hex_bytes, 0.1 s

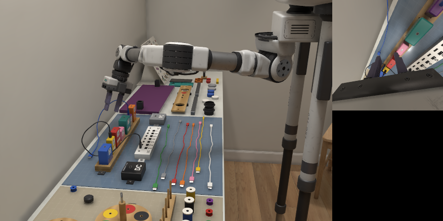R -228 464 1301, -29 94 -20, 78 35 52, 35. Base. Camera 1381, -1 34 94, 100 2 0

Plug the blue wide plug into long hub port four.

7BF74C8637FB74C8F5A8F800800800
